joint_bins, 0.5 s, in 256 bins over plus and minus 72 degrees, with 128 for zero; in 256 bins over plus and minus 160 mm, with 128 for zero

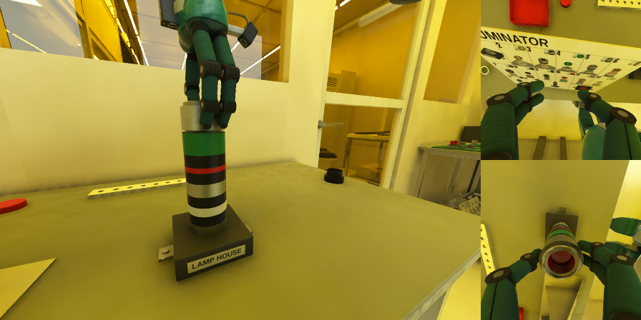R joints 115 56 -73 107 109 -94 -111, 427 -87 206, 0 0 -100, -99 -14 0, 52, tips 0 -35 145, 12 33 146, -12 34 147. L joints 125 106 -72 125 -65 98 -41, 359 330 305, 24 0 -97, 0 -100 0, 51, tips 0 35 145, 12 -33 146, -12 -34 146. Torso joints 451. Base. Camera 191 -38 196, 89 -39 -22, -40 -91 0

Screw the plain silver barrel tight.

136 129 117 128 132 135 232 75 128 128 128 128 126 128 128 127 128 128 128 128 128 128 128 128 106 128 128 128 128 128 128 128 128 128 129 128 128 128
